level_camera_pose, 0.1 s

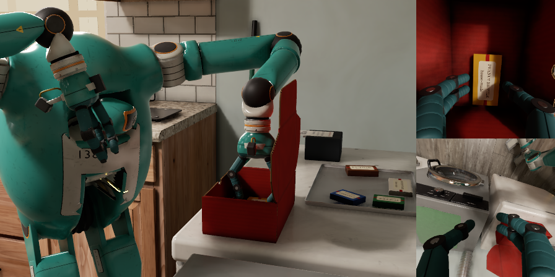R -190 229 893, 35 94 -4, 1 4 100, 37, tips 0 -28 145, 12 27 146, -12 27 146. L 108 392 1111, -2 99 -11, -95 2 31, 58, tips 0 39 145, 12 -36 147, -12 -36 147. Base. Camera 435, 0 23 97, 100 1 0
R452557473535594496501504600037t500500500i500500500m500500500 L527598528498599489405502531058t500500500i500500500m500500500 B500500500

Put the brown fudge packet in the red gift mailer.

L527586528498599489405502531087t500518500i500481500m500482500
